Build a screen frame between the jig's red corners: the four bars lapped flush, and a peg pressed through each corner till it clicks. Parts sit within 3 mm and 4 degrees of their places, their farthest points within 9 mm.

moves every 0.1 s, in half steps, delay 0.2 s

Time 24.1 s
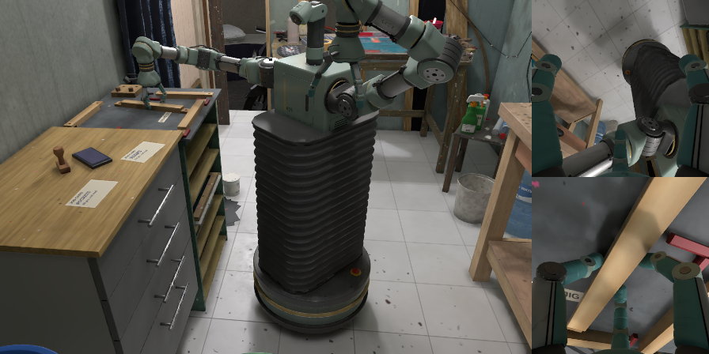C531 R368665686500600500531500595046t500469647i526516646m474516646e426626721 L543597517500600500401500515142t500582647i571459647m429459647e602575515

Ri496495499m504495499
Ri497494499
Ri498494499m502494499
hold
R502494499500502500500
R502480495500510500500i499493498m501493498
R498464488500520500500e490480485 Le497500499
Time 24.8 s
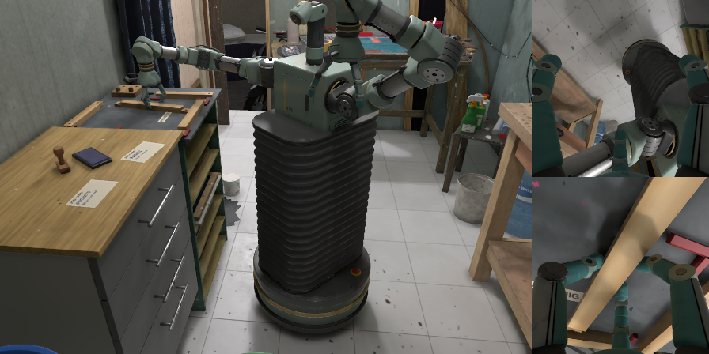C531 R368665686500600500531500595039t500469647i522515645m478515645e426626721 L543597517500600500401500515142t500582647i571459647m429459647e602575515

R494458476500540500500e484470475
R491460466501558502500e482470471
R487470459501572502500i495496498m504496498e479474466
R486480458500578500500e482476467
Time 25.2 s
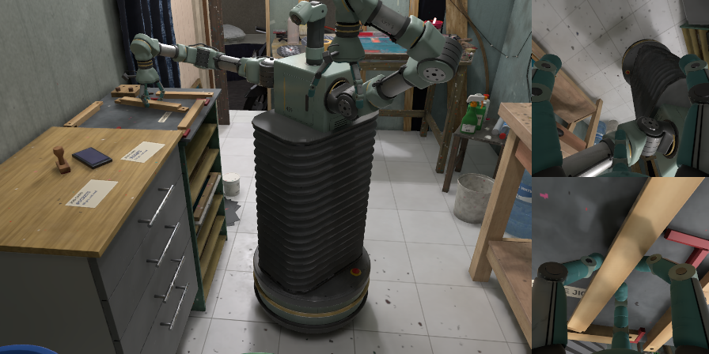C531 R368660684500600500542500591039t500469647i522514645m478514645e424624719 L543597517500600500401500515142t500582647i571459647m429459647e602575515

R485488456498580501500e478480464
R485492456498580501500e477482462
R485496456499580503500i498495499e477490462
R487496455500580500500e478494460
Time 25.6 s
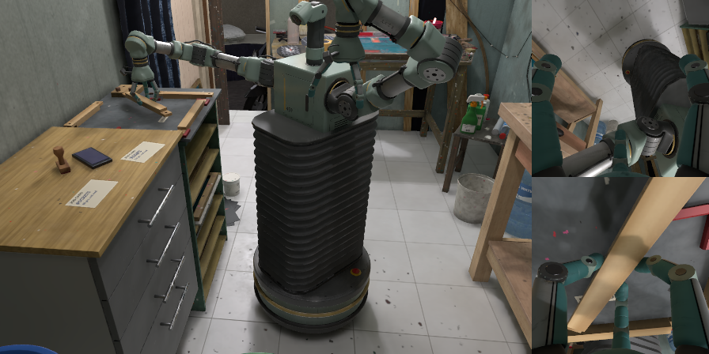C531 R365657677500600500577500563038t500469647i520515645m479514645e421619713 L543597517500600500401500515142t500582647i571459647m429459647e602575515

R485500456500580500500e481494460
R486502458500574500500
R489508467500562500500
R494510476499546503500
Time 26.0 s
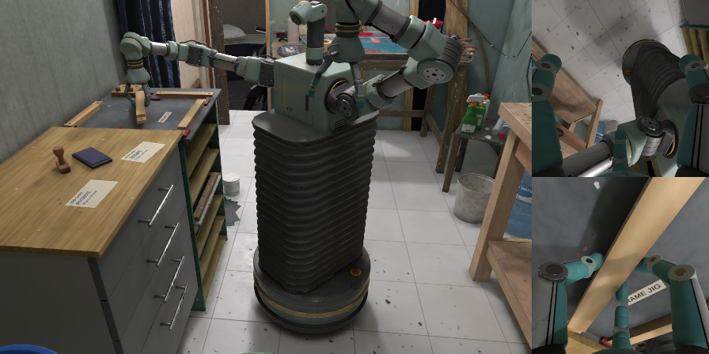C531 R362657669500600500598500520038t500469647i520515645m479515645e418618707 L543597517500600500401500515142t500582647i571459647m429459647e602575515

R498508488499526503500
Ri498494498m502494499
R502498499500504500500
hold
